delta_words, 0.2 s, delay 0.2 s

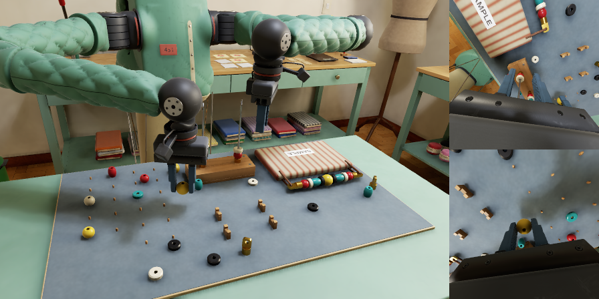R -79 432 613, 0 100 0, -100 0 6, 30. L 108 334 759, 0 100 0, -28 0 -96, 36. Camera 500, 2 48 88, 100 -4 0

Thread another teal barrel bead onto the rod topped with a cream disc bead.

R right 4 up 76 away 27 tipaway 0 close 3 L right 90 down 30 near 31 ccw 5
